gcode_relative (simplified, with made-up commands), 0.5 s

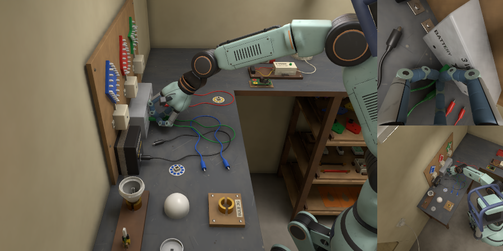R 609 261 874, 49 36 -79, 83 -46 31, 0, tips 0 -10 133, 4 2 130, -8 5 133. Base. Camera 11 798 1452, 52 -60 -60, -76 -65 0

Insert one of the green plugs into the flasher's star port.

G91 G1 X-4.3 Y-4.8 Z1.1 A0.0 B0.0 C0.0 S31.1
M100 (thumb) 0.0 -28.8 11.3
M100 (index) 28.8 16.1 15.3
M100 (middle) -32.3 18.4 16.3
